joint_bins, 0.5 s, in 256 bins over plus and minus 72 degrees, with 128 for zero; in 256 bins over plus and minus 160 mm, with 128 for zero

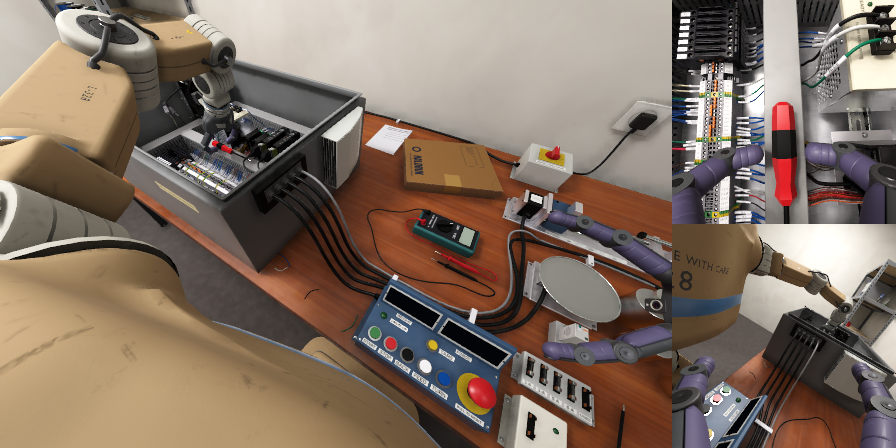R joints 48 45 -24 110 -67 45 121, 318 -110 1027, -26 96 -10, 87 28 41, 126, tips 0 -74 146, 0 74 147. L joints 110 51 -129 46 -75 0 -95, 421 688 850, 0 43 -90, 100 0 1, 34, tips 0 26 130, 0 -25 131. Torso joints 402. Camera 95 42 1264, 51 34 -79, 55 -84 0

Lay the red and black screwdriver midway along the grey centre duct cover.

128 128 128 128 128 128 128 255 128 128 128 128 128 128 161 142 134 165 111 113 134 100 128 134 130 128 123 130 128
